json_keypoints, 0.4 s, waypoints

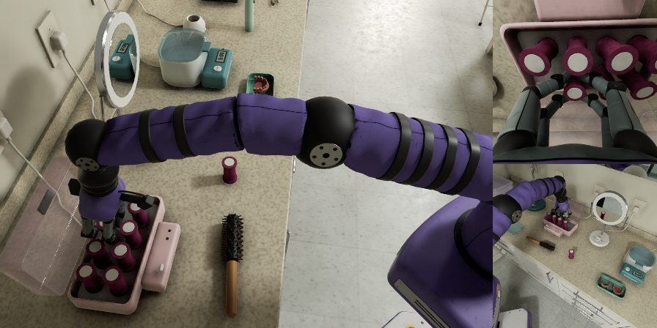R 543 550 78, 13 11 -99, -71 71 -1, 5, tips 18 -10 145, 18 10 145, -18 10 145, -18 -10 145. Camera 53 592 806, 49 -38 -79, -60 -80 1
{"arm": {"points": [527.8, 535.9, 196.3, 551.6, 541.0, 78.2, 534.1, 558.4, 78.0], "thumb": [18.5, -10.5, 145.5], "index": [18.4, 10.2, 145.3], "middle": [-18.4, 10.3, 145.2], "ring": [-18.4, -10.4, 145.1]}}

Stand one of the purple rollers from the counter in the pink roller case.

{"arm": {"points": [528.9, 537.2, 195.3, 553.8, 541.1, 77.1, 534.1, 560.8, 76.9], "thumb": [18.5, -12.4, 145.5], "index": [18.4, 12.1, 145.4], "middle": [-18.4, 12.3, 145.3], "ring": [-18.4, -12.6, 145.3]}}
